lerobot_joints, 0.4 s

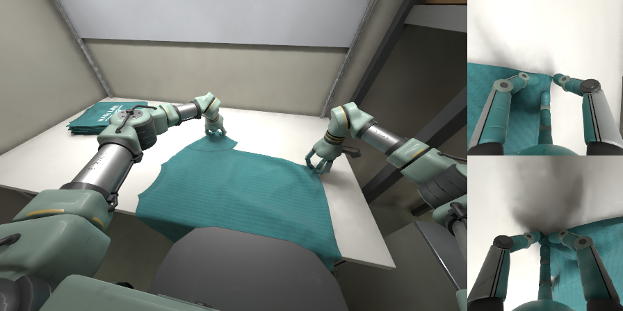R joints 79 34 -77 76 -139 115 47, 590 -243 13, 0 0 -100, -71 71 0, 16, tips 0 -17 145, 13 8 144, -14 8 144. L joints 87 23 -98 55 -128 69 30, 757 230 19, 50 7 -87, 85 15 50, 28, tips 0 24 147, 18 -10 145, -19 -10 146. Torso joints 264. Base. Camera 105 15 503, 70 14 -70, 19 -98 0
{"right_j1.pos": 79.1, "right_j2.pos": 34.4, "right_j3.pos": -76.7, "right_j4.pos": 75.8, "right_j5.pos": -139.0, "right_j6.pos": 115.5, "right_j7.pos": 46.5, "right_grip.pos": 11, "right_thumb_x.pos": 0.0, "right_thumb_y.pos": -17.5, "right_thumb_z.pos": 145.2, "right_index_x.pos": 13.0, "right_index_y.pos": 7.6, "right_index_z.pos": 144.4, "right_middle_x.pos": -13.6, "right_middle_y.pos": 8.1, "right_middle_z.pos": 144.1, "left_j1.pos": 87.1, "left_j2.pos": 23.2, "left_j3.pos": -97.7, "left_j4.pos": 54.9, "left_j5.pos": -128.0, "left_j6.pos": 69.3, "left_j7.pos": 29.9, "left_grip.pos": 19, "left_thumb_x.pos": 0.0, "left_thumb_y.pos": 23.5, "left_thumb_z.pos": 146.7, "left_index_x.pos": 18.4, "left_index_y.pos": -9.6, "left_index_z.pos": 145.2, "left_middle_x.pos": -18.5, "left_middle_y.pos": -10.0, "left_middle_z.pos": 145.7, "t1.pos": 263.7, "forward.pos": 0.0, "left.pos": 0.0, "turn_left.pos": 0.0}

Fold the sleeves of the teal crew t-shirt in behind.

{"right_j1.pos": 78.9, "right_j2.pos": 34.4, "right_j3.pos": -76.9, "right_j4.pos": 75.8, "right_j5.pos": -139.1, "right_j6.pos": 115.4, "right_j7.pos": 46.5, "right_grip.pos": 19, "right_thumb_x.pos": 0.0, "right_thumb_y.pos": -20.7, "right_thumb_z.pos": 147.3, "right_index_x.pos": 19.4, "right_index_y.pos": 10.8, "right_index_z.pos": 147.6, "right_middle_x.pos": -18.7, "right_middle_y.pos": 11.3, "right_middle_z.pos": 148.2, "left_j1.pos": 86.7, "left_j2.pos": 23.2, "left_j3.pos": -97.7, "left_j4.pos": 54.8, "left_j5.pos": -128.0, "left_j6.pos": 69.0, "left_j7.pos": 30.0, "left_grip.pos": 8, "left_thumb_x.pos": 0.0, "left_thumb_y.pos": 18.6, "left_thumb_z.pos": 145.4, "left_index_x.pos": 15.0, "left_index_y.pos": -8.7, "left_index_z.pos": 145.0, "left_middle_x.pos": -14.2, "left_middle_y.pos": -8.0, "left_middle_z.pos": 145.4, "t1.pos": 263.4, "forward.pos": -0.1, "left.pos": 0.1, "turn_left.pos": 0.0}
